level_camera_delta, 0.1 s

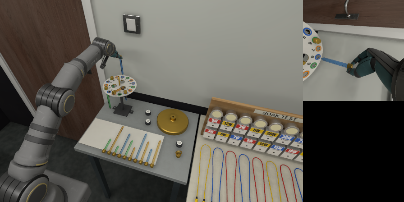R -160 515 872, 59 70 41, -57 0 82, 2, tips 13 30 104, 13 55 105, 5 34 54. Base. Camera 847, 1 69 72, 100 -1 0

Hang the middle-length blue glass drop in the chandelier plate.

R500510499499500502498t501512496i502487496m500500500 B500500500
